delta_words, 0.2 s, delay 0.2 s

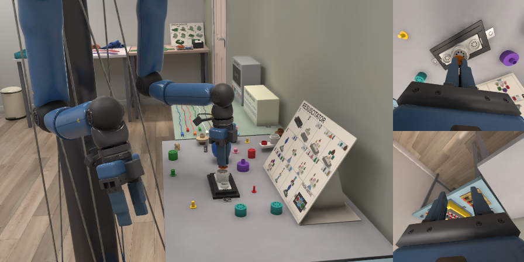R -149 444 745, 23 94 -26, 42 15 90, 52. L 73 526 1204, 0 100 0, 55 0 83, 8. Base. Camera 623, -1 33 94, 100 3 0

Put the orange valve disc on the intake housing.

R right 0 tipaway 0 L left 1 down 4 away 4 tipaway 0 close 3 B500500500
